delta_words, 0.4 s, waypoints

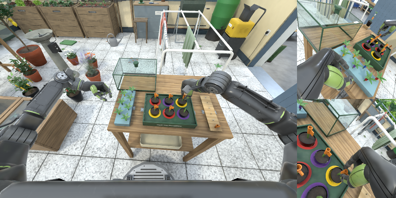R 196 451 381, -1 100 3, -28 -3 96, 6, tips 15 31 124, 16 59 126, 7 45 63, -10 42 56, -22 41 51. L -227 461 376, 65 53 -54, -57 -14 -81, 10, tips 15 -29 124, 16 -64 125, 6 -43 75, -10 -40 66, -21 -39 60. Base. Head 0 52. Camera 550, 0 78 62, 100 0 0

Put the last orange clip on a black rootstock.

R up 6 open 5t500498500i499505500m499499509r500499506l501498505 L right 0 open 1t500499500i500500500m500500500r500500501l500500500 B500500500 E500500
